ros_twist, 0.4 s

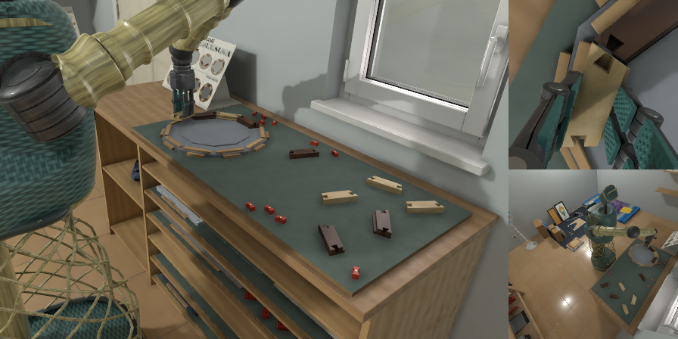R 591 290 77, 0 0 -100, 40 -92 0, 33. Base. Camera -25 -1106 625, 50 73 -46, 84 -54 5

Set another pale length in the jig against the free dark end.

twist: {linear: {x: 0.000, y: -0.003, z: -0.006}, angular: {x: 0.00, y: 0.00, z: 0.00}}
gripper: {position: 0.001}
cmd_vel: {linear: {x: 0.000, y: 0.000}, angular: {z: 0.000}}
